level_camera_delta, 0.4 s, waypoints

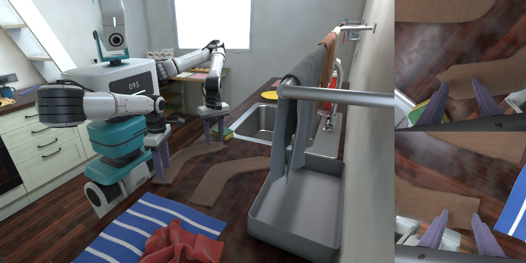R -157 497 707, 0 100 0, -26 0 -97, 51. L 47 497 917, 0 100 0, -94 0 -34, 51. Base. Camera 1444, -3 44 90, 100 6 0

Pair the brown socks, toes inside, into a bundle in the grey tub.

R500505501500499500500 L499504501500500500500 B500500500
